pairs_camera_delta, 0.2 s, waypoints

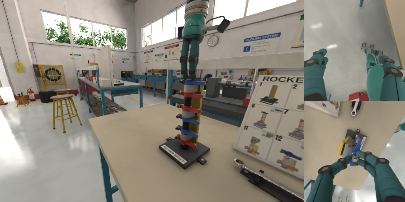R 119 -84 351, 0 97 26, -52 22 -83, 11, tips 0 -15 146, 12 13 147, -12 14 147. L -365 -86 82, -1 97 26, 100 -1 7, 126, tips 0 75 145, 12 -74 147, -12 -74 147. Base. Head 5 15. Camera 281, 0 -97 -26

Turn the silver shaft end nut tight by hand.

R: position x=+0 y=+0 z=+0 rotation rx=+0.0 ry=+26.1 rz=+6.9 grip=-11 thumb thumb_x=+0 thumb_y=+7 thumb_z=-3 index index_x=+0 index_y=-4 index_z=-2 middle middle_x=+0 middle_y=-5 middle_z=-2 | L: position x=+0 y=+0 z=+0 | base forward=+0 left=+0 turn_left=+0.0
